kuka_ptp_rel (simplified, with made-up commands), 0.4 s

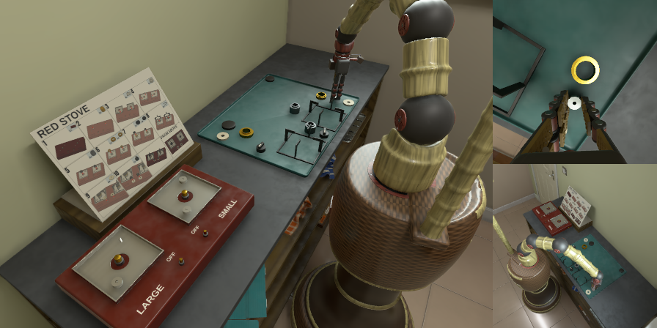R joints 69 35 29 72 0 43 -89, 270 -622 33, 0 0 -100, 34 -94 0, 22. Torso joints 257. Base. Camera 235 768 816, 24 -70 -67, -95 -31 -2

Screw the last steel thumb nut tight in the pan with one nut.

PTP_REL {A1 -0.05, A2 -1.01, A3 -0.27, A4 0.47, A5 -0.02, A6 0.82, A7 -0.18}
GRIP(10.9)
